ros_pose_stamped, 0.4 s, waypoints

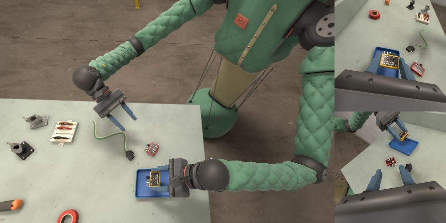R 824 -49 127, -8 81 -59, 99 10 0, 48. L 878 165 79, 59 -55 -59, -69 -72 -1, 49. Camera 891 217 660, -35 -33 -88, -72 69 3
right_pose: {position: {x: 0.8236, y: -0.0491, z: 0.1268}, orientation: {x: -0.596, y: -0.662, z: -0.305, w: 0.338}}
right_gripper: {position: 0.0480}
left_pose: {position: {x: 0.8784, y: 0.1645, z: 0.0792}, orientation: {x: 0.827, y: -0.333, z: 0.421, w: 0.165}}
left_gripper: {position: 0.0488}

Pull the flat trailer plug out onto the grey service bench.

right_pose: {position: {x: 0.8239, y: -0.0492, z: 0.1259}, orientation: {x: -0.595, y: -0.662, z: -0.304, w: 0.340}}
left_pose: {position: {x: 0.8819, y: 0.1691, z: 0.0267}, orientation: {x: 0.835, y: -0.318, z: 0.419, w: 0.162}}
left_gripper: {position: 0.0392}
